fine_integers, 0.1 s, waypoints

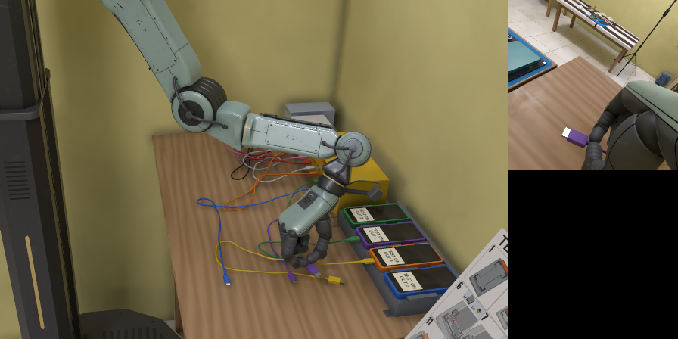R 464 -339 58, 6 -13 -99, -98 -20 -4, 0, tips 22 47 129, 25 64 131, 8 53 84, -13 49 74. Base. Camera 127 -1262 830, 20 85 -49, 98 -20 5
46410,-33943,5825,23813,-19414,2052,0,2214,4668,12892,2488,6422,13096,806,5250,8399,-1331,4871,7437,0,0,0

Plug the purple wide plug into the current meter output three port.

48090,-29666,6095,25746,-16816,2596,0,2299,5134,12668,2533,6065,12892,799,5247,8440,-1333,4873,7483,-21,0,0
